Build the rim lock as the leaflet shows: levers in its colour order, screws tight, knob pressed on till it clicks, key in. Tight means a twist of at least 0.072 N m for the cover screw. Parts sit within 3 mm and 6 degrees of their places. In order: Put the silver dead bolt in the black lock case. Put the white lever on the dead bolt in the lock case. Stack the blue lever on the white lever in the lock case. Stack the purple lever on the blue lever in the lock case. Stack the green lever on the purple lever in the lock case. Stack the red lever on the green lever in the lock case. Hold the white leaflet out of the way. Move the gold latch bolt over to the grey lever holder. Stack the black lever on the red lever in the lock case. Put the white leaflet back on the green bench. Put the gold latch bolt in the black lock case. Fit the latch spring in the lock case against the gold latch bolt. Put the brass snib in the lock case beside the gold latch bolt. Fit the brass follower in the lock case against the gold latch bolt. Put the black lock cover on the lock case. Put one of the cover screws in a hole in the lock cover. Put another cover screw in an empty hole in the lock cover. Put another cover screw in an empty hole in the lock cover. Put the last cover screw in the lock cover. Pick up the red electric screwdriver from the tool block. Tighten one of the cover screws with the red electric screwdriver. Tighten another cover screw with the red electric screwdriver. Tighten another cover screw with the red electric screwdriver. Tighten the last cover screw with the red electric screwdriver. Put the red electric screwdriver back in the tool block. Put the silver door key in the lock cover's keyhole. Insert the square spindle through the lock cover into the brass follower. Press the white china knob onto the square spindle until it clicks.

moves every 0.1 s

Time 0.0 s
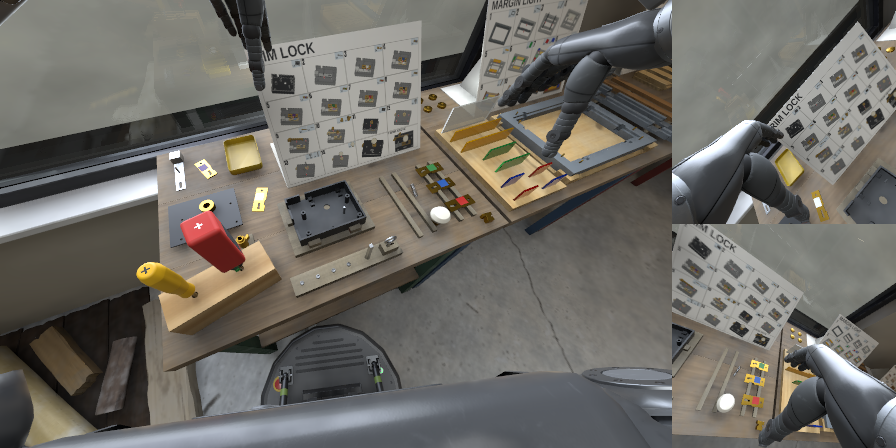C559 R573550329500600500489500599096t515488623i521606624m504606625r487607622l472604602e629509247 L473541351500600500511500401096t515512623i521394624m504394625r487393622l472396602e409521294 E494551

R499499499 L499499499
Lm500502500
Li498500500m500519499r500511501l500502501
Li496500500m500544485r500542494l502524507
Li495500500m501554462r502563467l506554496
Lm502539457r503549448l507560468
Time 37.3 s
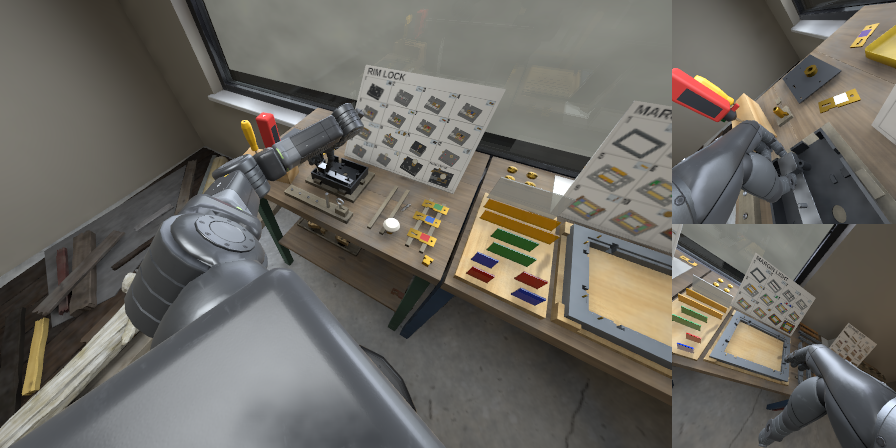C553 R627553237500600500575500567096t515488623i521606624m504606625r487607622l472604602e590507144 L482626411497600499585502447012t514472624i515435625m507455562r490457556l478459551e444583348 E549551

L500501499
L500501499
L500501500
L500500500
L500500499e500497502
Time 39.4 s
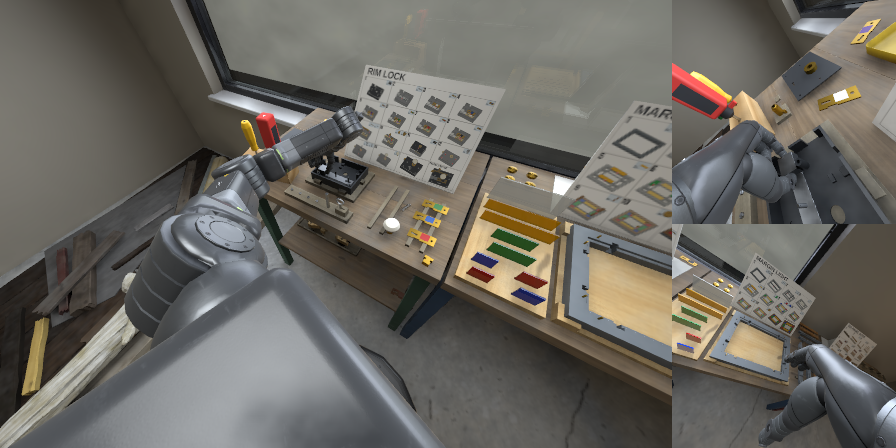C553 R627553237500600500575500567096t515488623i521606624m504606625r487607622l472604602e590507144 L482628411498600499585501448012t515472624i515435625m507455562r490457556l478459551e443583348 E549551

L497498499
L498499501
L498499501
L499498501
L499499501
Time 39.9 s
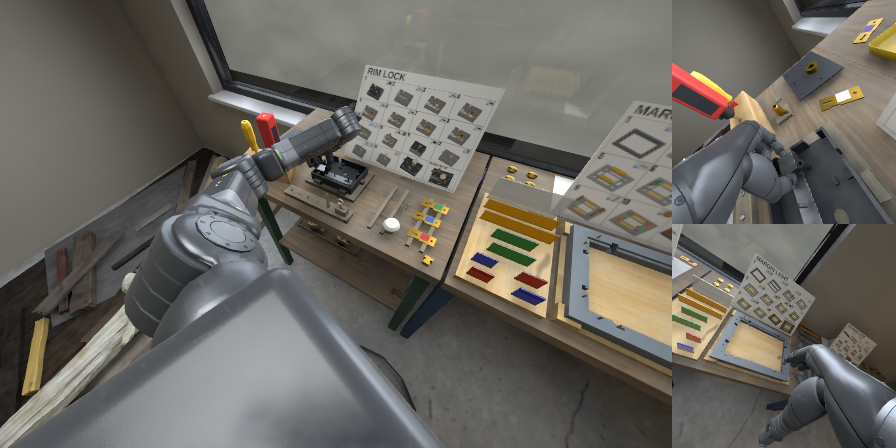C553 R627553237500600500575500567096t515488623i521606624m504606625r487607622l472604602e590507144 L481628411498600499586501448012t515473624i515436625m507455562r490457556l478459551e443582348 E549551

L499499501
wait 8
L500498500
hold
hold
hold
L499498501
L498499501
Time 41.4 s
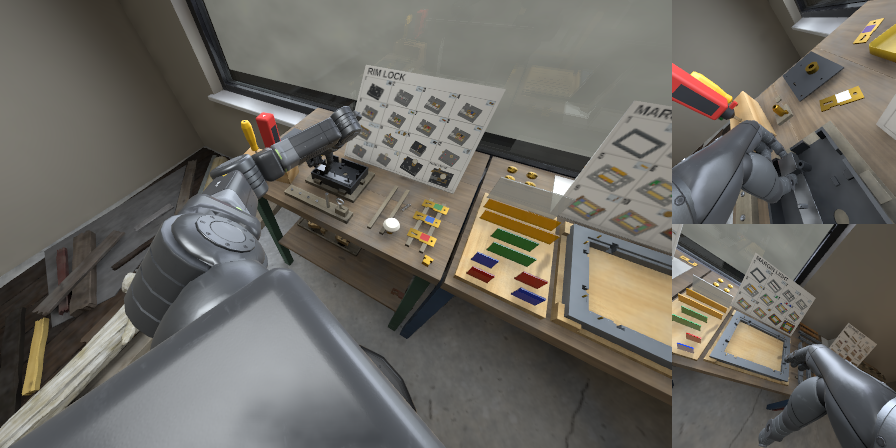C553 R627553237500600500575500567096t515488623i521606624m504606625r487607622l472604602e590507144 L481628411498600499586501448013t515473624i515436625m507455562r490457556l478459551e443582348 E549551

L498499501i503518494
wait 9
L500498500500501500500
hold
hold
L499499501
L498498501
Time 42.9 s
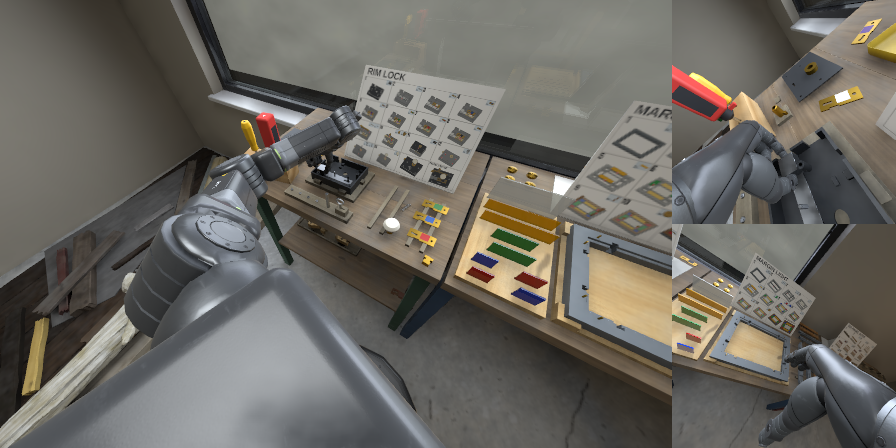C553 R627553237500600500575500567096t515488623i521606624m504606625r487607622l472604602e590507144 L481628411498600499585501447013t515474624i515437625m507455562r490457556l478459551e442582348 E549551

L498498501
L497499501
hold
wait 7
L498499500
L499498499
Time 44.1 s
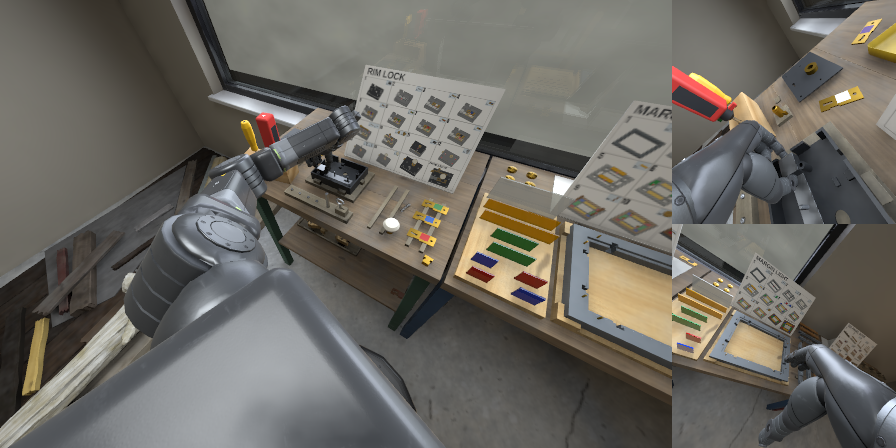C553 R627553237500600500575500567096t515488623i521606624m504606625r487607622l472604602e590507144 L480628411498600499585501447013t515475624i515437625m507455562r490457556l478459551e442582348 E549551

hold
L498498500
hold
L497498501t502478494i503516495
hold
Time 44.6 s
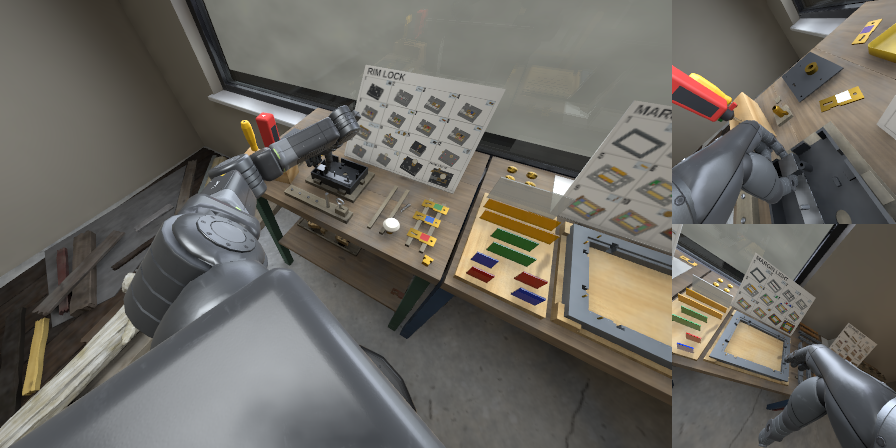C553 R627553237500600500575500567096t515488623i521606624m504606625r487607622l472604602e590507144 L480628411498600499585501447014t515475624i516438625m507455562r490457556l478459551e442582348 E549551

L497499502
hold
hold
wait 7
L499498501501501501500
hold
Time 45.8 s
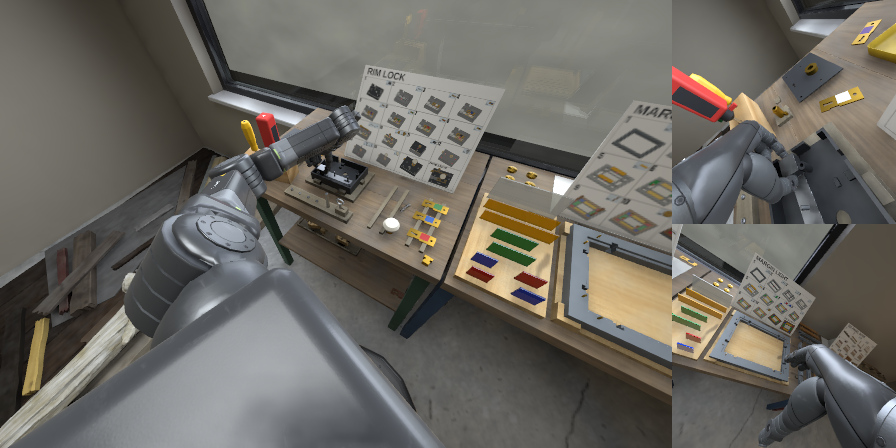C553 R627553237500600500575500567096t515488623i521606624m504606625r487607622l472604602e590507144 L480628411498600499584502447014t515475625i516438625m507455562r490457556l478459551e442582348 E549551

L498498501
L497498501500500500500
L496498502
L496499502
L496499502
hold
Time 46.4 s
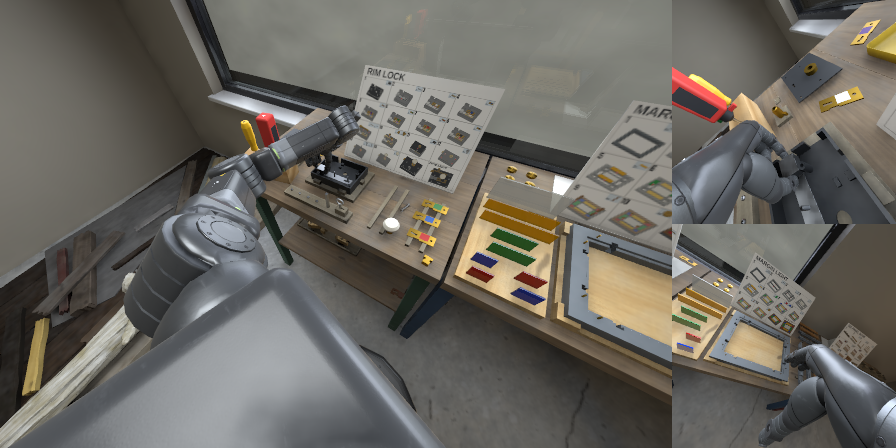C553 R627553237500600500575500567096t515488623i521606624m504606625r487607622l472604602e590507144 L480628412498600499584501446014t515476625i516439625m507455562r490457556l478459551e441582348 E549551

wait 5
Li502514495
hold
hold
L498499501
L499499500
L501499500
L502499500
L502499500
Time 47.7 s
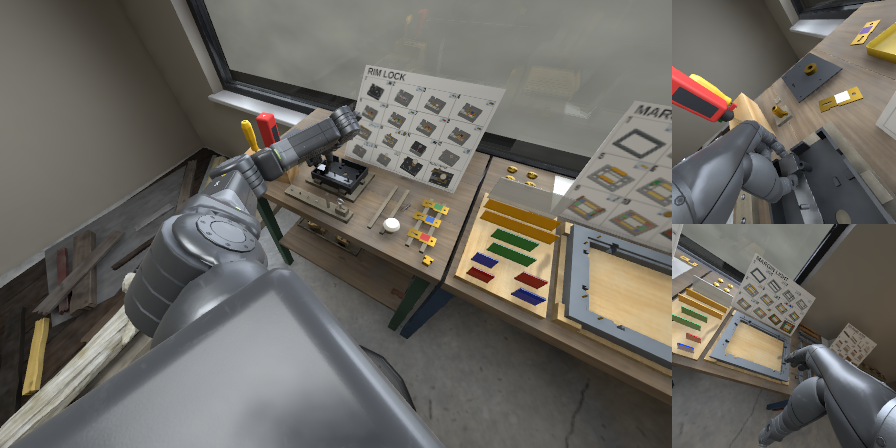C553 R627553237500600500575500567096t515488623i521606624m504606625r487607622l472604602e590507144 L481628411498600499584501447013t515474625i516437625m507455562r490457556l478459551e442582348 E549551

hold
L500499501
L499498501
L498498501
hold
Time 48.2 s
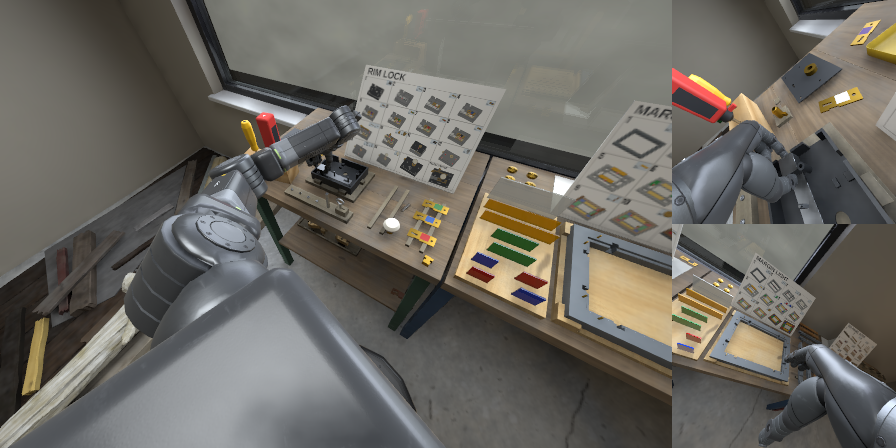C553 R627553237500600500575500567096t515488623i521606624m504606625r487607622l472604602e590507144 L480628412498600499584501446013t515473624i516436625m507455562r490457556l478459551e442582348 E549551

L498498501
L497498501
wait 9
L500499500500500500500
hold
hold
hold
L500499500
hold
hold
hold
Lt502485496i501512496
Lt500495499i500504499
Lt500501500i500499500
Lt500501500
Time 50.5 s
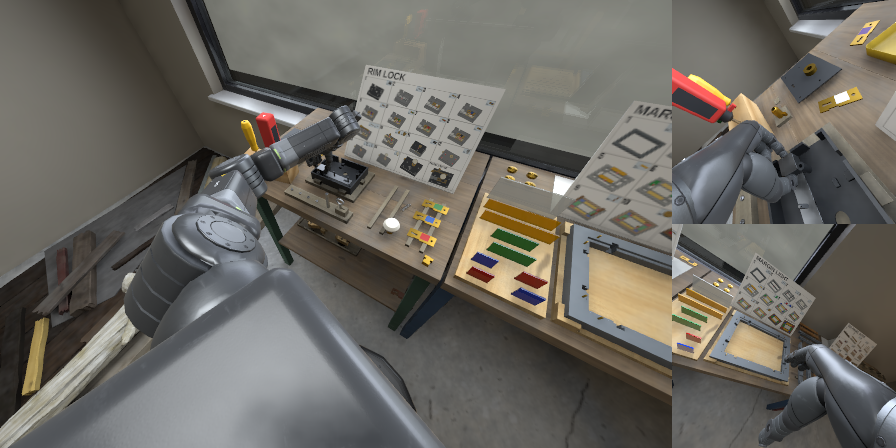C553 R627553237500600500575500567096t515488623i521606624m504606625r487607622l472604602e590507144 L481628412498600499584501446015t515475625i515435626m507455562r490457556l478459551e442582348 E549551

Lt500502500i500498500
Lt500502500i500498500
Lt500505500i500493500m500501502r500501502l500501502
Lm500501506r500501504l500501503
Lt501502500r500503504
Lm500500506r500501505l501501505
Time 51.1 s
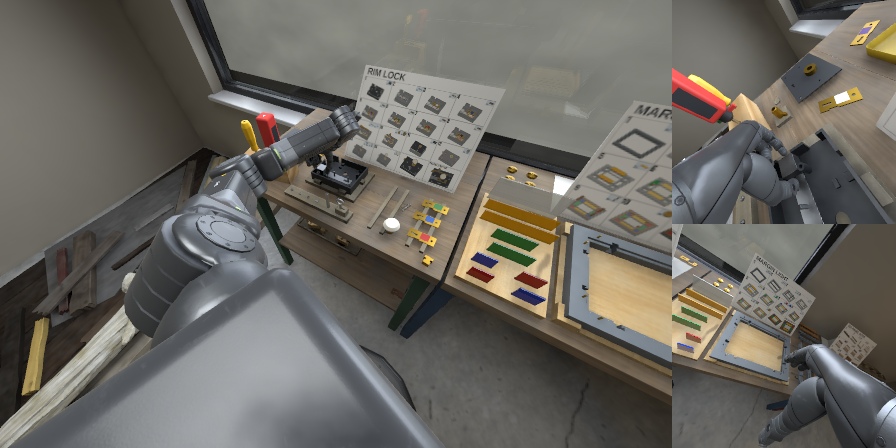C553 R627553237500600500575500567096t515488623i521606624m504606625r487607622l472604602e590507144 L480628412498600499584501446023t515480625i516428626m507456567r490459559l478460554e442582348 E549551

Lt500499500m499500506r500500504
Lr500500504l500500503
Lm500500503l500500502
Lr500500502
Lr500500502
Ll501500501
hold
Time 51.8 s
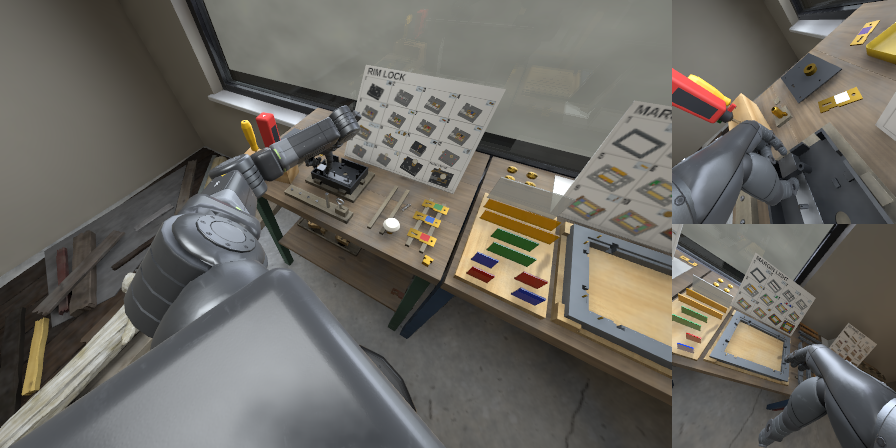C553 R627553237500600500575500567096t515488623i521606624m504606625r487607622l472604602e590507144 L481628412498600499584501446023t515479625i516427626m507457574r490460566l479460559e442582348 E549551

L498495500
L497490501
L498482500
L502477498500502500500
L508472495500508500500
